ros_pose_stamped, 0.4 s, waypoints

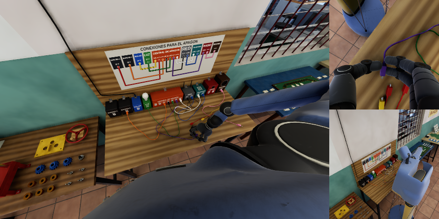R 356 -377 31, 7 29 -95, 85 48 21, 4, tips 0 -16 158, 15 10 160, -15 13 160. Base. Head -20 54. Camera 121 -35 878, 55 -20 -81, -34 -94 -1
pose: {position: {x: 0.3562, y: -0.3766, z: 0.0309}, orientation: {x: -0.491, y: -0.858, z: -0.146, w: 0.042}}
gripper: {position: 0.0045}
thumb: {thumb_x: 0.0000, thumb_y: -0.0156, thumb_z: 0.1579}
index: {index_x: 0.0152, index_y: 0.0099, index_z: 0.1597}
middle: {middle_x: -0.0152, middle_y: 0.0129, middle_z: 0.1600}
base: {forward: 0.0000, left: 0.0000, turn_left: 0.000}
head: {pan: -0.349, tilt: 0.944}

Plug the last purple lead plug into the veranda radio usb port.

pose: {position: {x: 0.3635, y: -0.3804, z: 0.0446}, orientation: {x: -0.518, y: -0.797, z: -0.303, w: 0.073}}
gripper: {position: 0.0000}
thumb: {thumb_x: 0.0000, thumb_y: -0.0057, thumb_z: 0.1528}
index: {index_x: 0.0152, index_y: 0.0015, index_z: 0.1552}
middle: {middle_x: -0.0152, middle_y: 0.0039, middle_z: 0.1550}
base: {forward: 0.0000, left: 0.0000, turn_left: -0.001}
